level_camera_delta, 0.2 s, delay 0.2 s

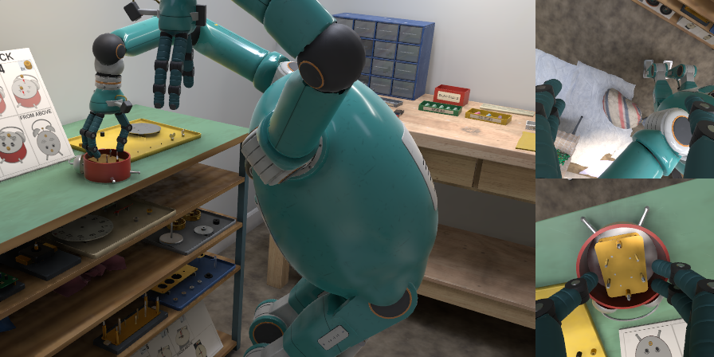R -355 488 1426, -4 100 -4, -63 -6 -77, 57, tips 0 -38 146, 12 36 147, -12 37 147. L -130 231 991, 0 100 0, 11 0 99, 126, tips 0 75 145, 12 -74 147, -12 -74 147. Base. Camera 559, 2 36 93, 100 -6 0

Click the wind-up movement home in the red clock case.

R500506500497487502501t500500500i500500500m500500500 L500500500 B500500500
